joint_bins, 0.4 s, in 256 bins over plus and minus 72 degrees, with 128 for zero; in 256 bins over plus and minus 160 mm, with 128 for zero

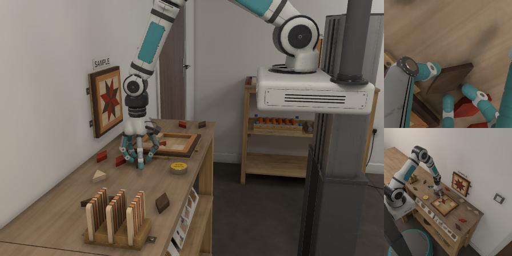R joints -7 49 107 0 24 4, 552 59 26, 0 0 -100, 100 5 0, 44, tips 0 -30 147, 112 -36 129, 18 24 146, -17 24 147, -113 -37 129. Torso joints 844. Base. Camera 185 1080 465, 17 -94 -30, -98 -18 0

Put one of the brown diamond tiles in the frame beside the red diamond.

128 130 127 128 127 128 71 128 128 128 128 128 128 128 128 128 128 128 128 128 127 127 128 128 128 128
